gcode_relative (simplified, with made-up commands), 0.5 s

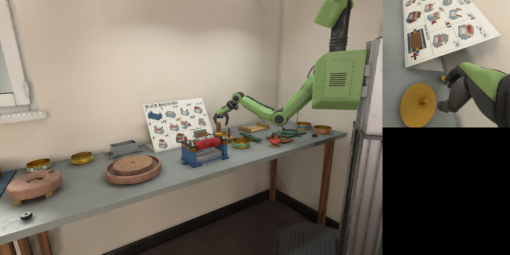R 669 -217 82, 13 -27 -95, 97 22 7, 45, tips 15 17 124, 24 77 126, 6 77 126, -10 41 66. Base. Camera 139 1170 438, 47 -85 -25, -88 -47 -5

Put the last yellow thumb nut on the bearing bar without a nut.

G91 G1 X54.8 Y-7.7 Z-22.7 A-0.5 B0.1 C0.4 S45.2
